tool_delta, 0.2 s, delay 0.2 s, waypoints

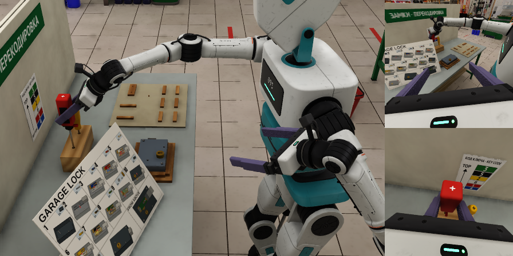R -440 845 1217, -74 67 2, 2 0 100, 42. L 155 724 903, -64 41 65, 67 -13 74, 128. Base. Camera 1043, 0 59 81, 100 0 0

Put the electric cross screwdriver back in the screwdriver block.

R469499527500500500490 L500500500 B500500500
